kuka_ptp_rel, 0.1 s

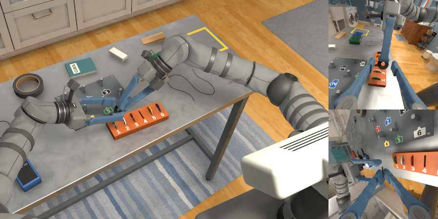R joints 72 20 -70 76 -97 76 -157, 595 82 130, -6 73 -68, 1 -68 -74, 2. L joints 74 49 -87 81 -45 63 -102, 593 112 127, 3 -93 -37, -100 -5 3, 52. Camera -58 352 1005, 52 -34 -78, -44 -89 10

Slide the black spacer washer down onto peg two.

R: GRIP(0.0)
L: PTP_REL {A1 -0.12, A2 -0.21, A3 -0.01, A4 -0.21, A5 -0.04, A6 0.04, A7 -0.10}
L: GRIP(11.9)
